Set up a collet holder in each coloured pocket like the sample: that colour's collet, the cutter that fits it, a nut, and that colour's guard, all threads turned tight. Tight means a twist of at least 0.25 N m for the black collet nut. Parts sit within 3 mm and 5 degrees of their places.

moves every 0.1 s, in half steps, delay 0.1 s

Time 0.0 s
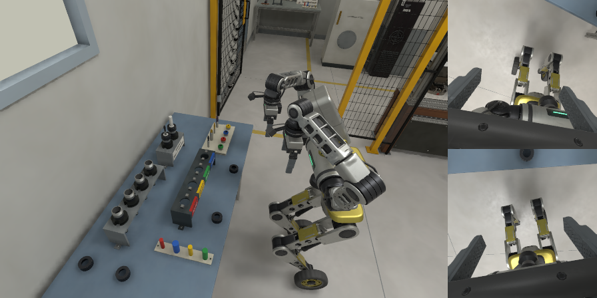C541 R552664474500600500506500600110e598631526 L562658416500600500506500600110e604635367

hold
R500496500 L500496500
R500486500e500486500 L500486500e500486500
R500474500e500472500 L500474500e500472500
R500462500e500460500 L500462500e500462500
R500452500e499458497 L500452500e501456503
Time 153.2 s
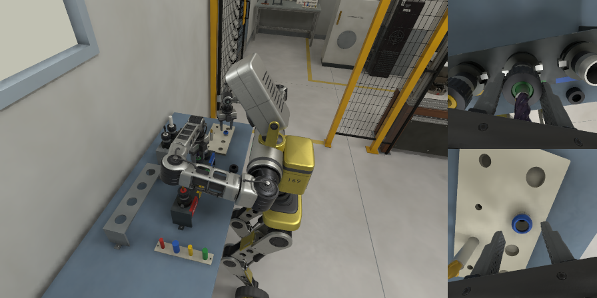C541 R510732561500600500596500529052e582666559 L475706463500600500567500574049e463647392

L499500502500612500500
L499500502500594500500
L500500500500568500500
L500500500500538500500
hold
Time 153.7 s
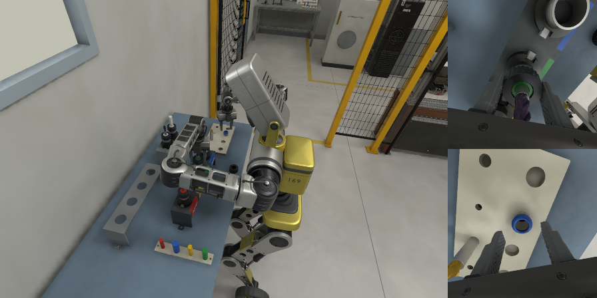C541 R510732561500600500596500529052e582666559 L475706463500600500600500501049e462650392

hold
hold
L499500502500500500511
hold
hold
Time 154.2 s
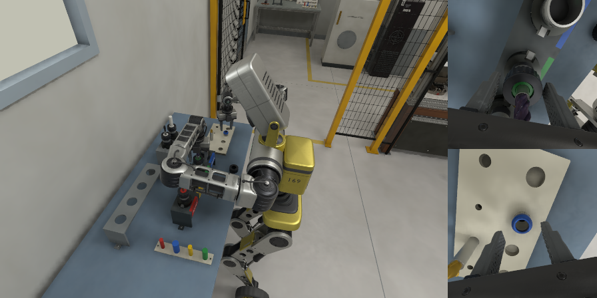C541 R510732561500600500596500529052e582666559 L475706463500600500600500499060e462651392

hold
L501500498500486500500
L501500498500464500500
L500500500500434500500
L500500500500408500500e502486504
L500500500500392500500
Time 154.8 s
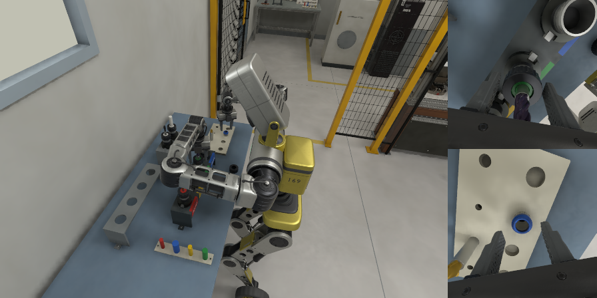C541 R510732561500600500596500529052e582666559 L475706463500600500599500517060e462650392

L500500500500386500500
L500500500500384500500
L500500500500384500500
L500500500500386500500e504480500
L500500500500386500500
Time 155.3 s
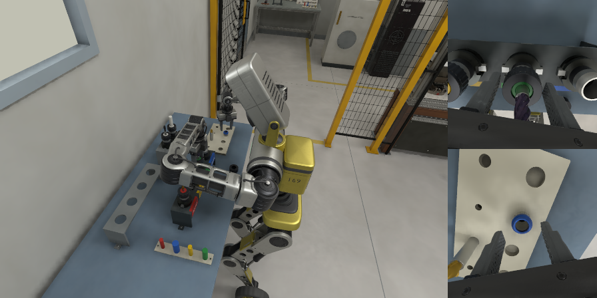C541 R510732561500600500596500529052e582666559 L475706463500600500529500596060e463647392

L500500500500384500500
L502500501500384500500
L500500500500386500500
L500500500500386500500
L500500500500386500500e507474500
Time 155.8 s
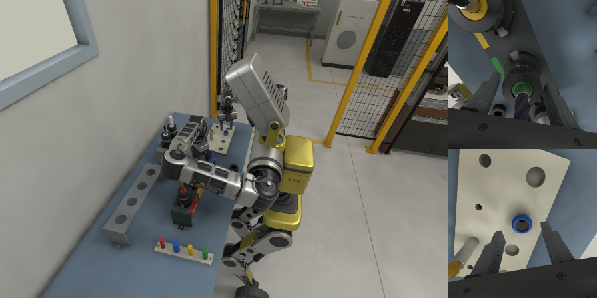C541 R510732561500600500596500529052e582666559 L475706463500600500431500572060e464642393

L500500500500386500500
L500500500499384502500
L500500500499384502500
L500498500500386500500
L500500500502386501500
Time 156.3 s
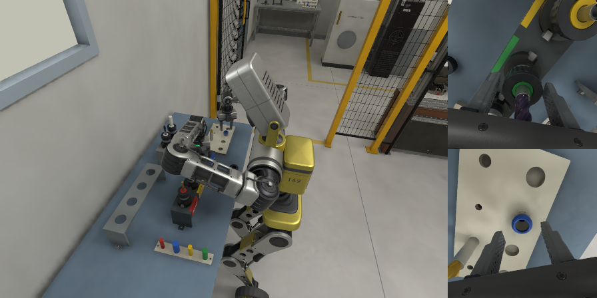C541 R510732561500600500596500529052e582666559 L475706463500600499403500475060e466636394

L500500500502384501500
L500500500500384500500
L500500500500386500500e515470509
L500500500500386500500
L500498500500398500500
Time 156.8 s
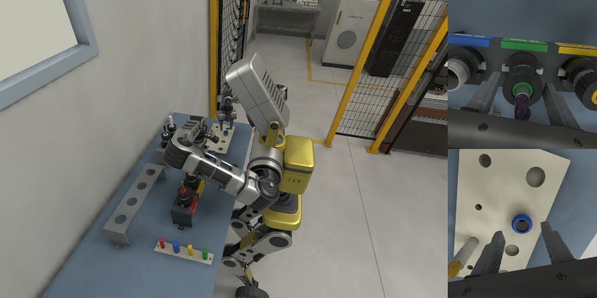C541 R510732561500600500596500529052e582666559 L475707464500600500474500404060e469630395

L500500500500418500500
L500500500500446500478
hold
hold
L500500500500500500500
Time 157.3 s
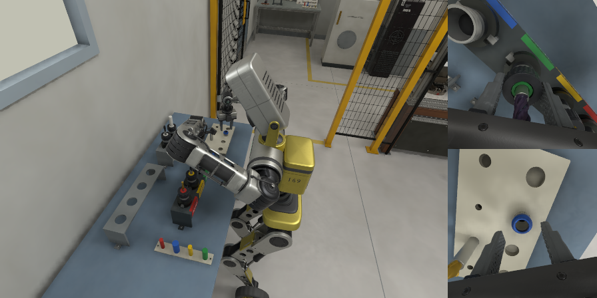C541 R510732561500600500596500529052e582666559 L475706463500600500536500407049e471626396

L500500500500514500500
L500500500500538500500
L500500500500566500500
L500500500500592500500
L500500500500608500500
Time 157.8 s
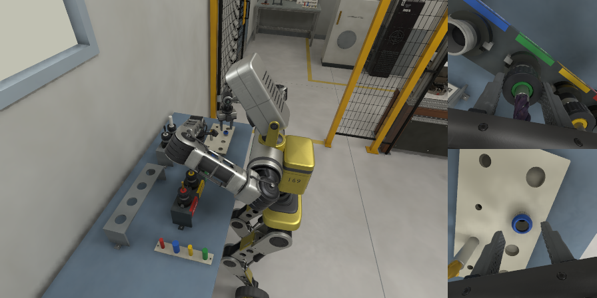C541 R510732561500600500596500529052e582666559 L475706463500600500510500401050e470628395

L500500500498614499500
L500500500498616499500
L500500500500616500500
L500500500500614500500e493516496
L500500500500614500500
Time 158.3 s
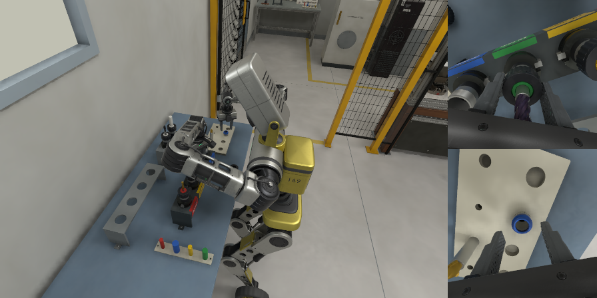C541 R510732561500600500596500529052e582666559 L475706463500600500420500440050e467635394

L500500500500616500500
L500500500500616500500
L500500500500616500500
L500500500500614500500
L500500500500614500500
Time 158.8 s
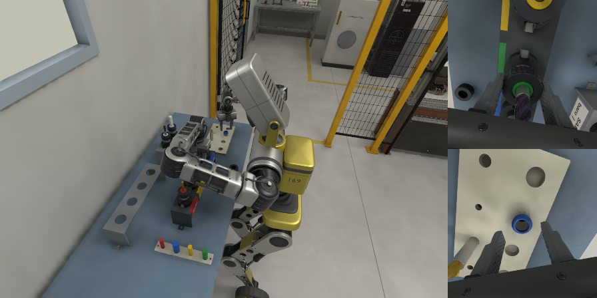C541 R510732561500600500596500529052e582666559 L475707463500600500408500540050e465640393

L500500500498616499500
L500500500498616499500e497512501
L500500500498614499500
L500500500498614499500
L500500500498616499500
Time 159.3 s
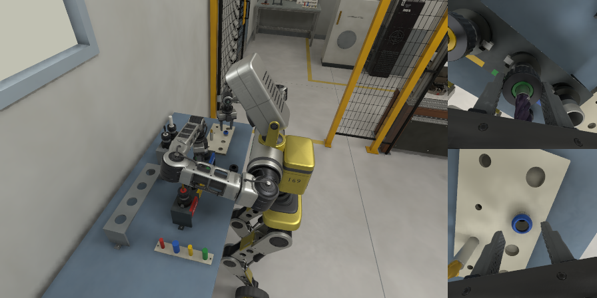C541 R510732561500600500596500529052e582666559 L475707463500600500490500599050e463645392

L500500500498616499500
L500500500500616500500
L500500500500614500500e499506502
L500500500500614500500
L499500502500604500500
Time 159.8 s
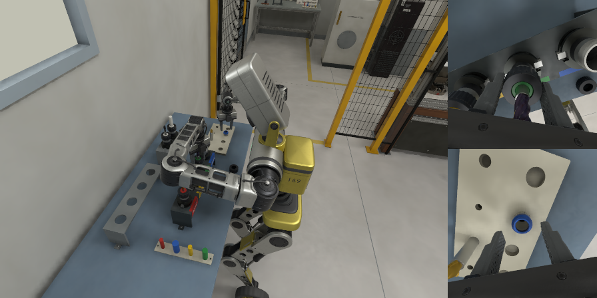C541 R510732561500600500596500529052e582666559 L475707463500600500581500558050e463649392

L499500502500582500500
L500500500500554500500
L500500500500524500500
hold
hold
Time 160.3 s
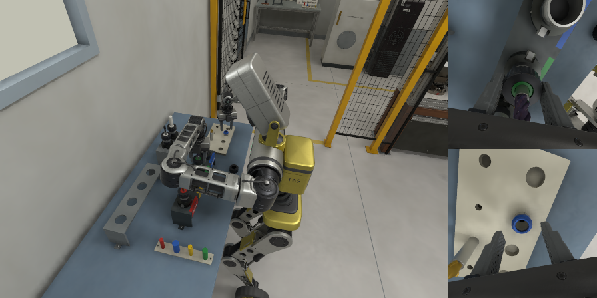C541 R510732561500600500596500529052e582666559 L475707463500600500600500499050e462651392

L499500502500500500511
hold
L500500500
hold
L501500498500496500500
L500500500500476500500
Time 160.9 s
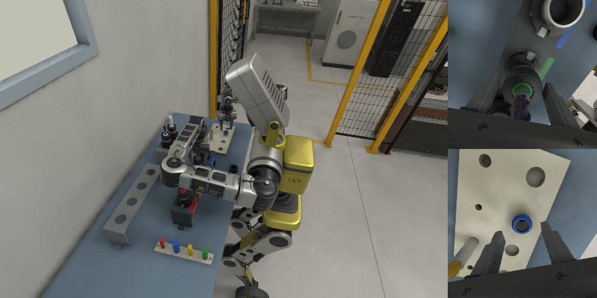C541 R510732561500600500596500529052e582666559 L475707463500600500600500498061e462651392

L500500500500450500500
L500500500500420500500
L500500500500398500500
L500500500500386500500e503482502
L500500500500384500500
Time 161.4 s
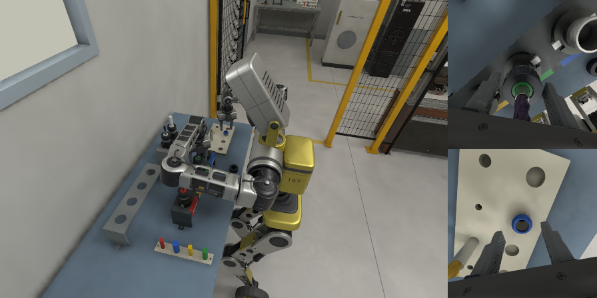C541 R510732561500600500596500529052e582666559 L475707463500600500586500551061e462649392

L500500500500386500500
L500500500500386500500
L500500500500384500500
L500500500500384500500
L500500500500386500500e505480503
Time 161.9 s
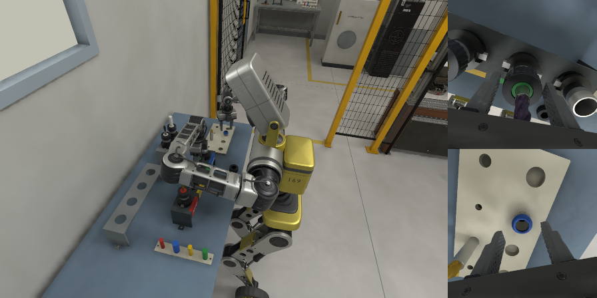C541 R510732561500600500596500529052e582666559 L475707463500600500498500600061e463646392

L500500500500386500500
L500500500500386500500
L500500500500384500500
L500500500500384500500
L500500500499386502500
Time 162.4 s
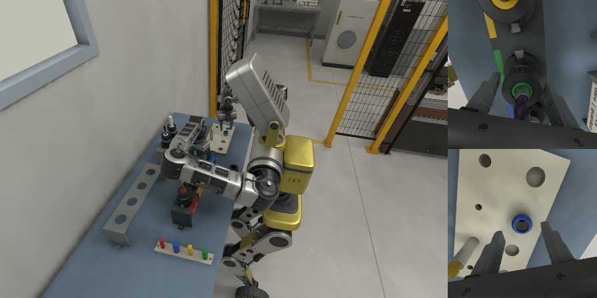C541 R510732561500600500596500529052e582666559 L475707463500600500412500547061e464641393

L500498500499386502500e510474503
L500500500500384500500
L500500500502384501500
L500500500500386500500
L500500500500386500500
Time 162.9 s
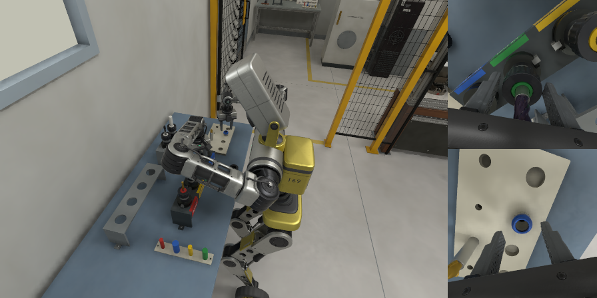C541 R510732561500600500596500529052e582666559 L475707463500600500416500446061e466636394

L500500500500386500500
L500500500499386502500e515468509
L500500500499388502500
L500498500500406500500
L500500500500432500478
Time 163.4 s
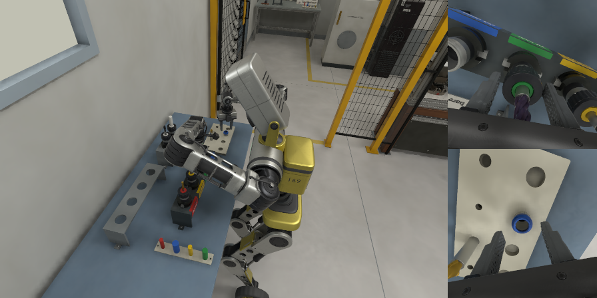C541 R510732561500600500596500529052e582666559 L475707463500600500504500400061e470629395

L500500500500464500500
L500500500500488500500
L500500500500498500500
L500500500500504500500
L500500500500524500500
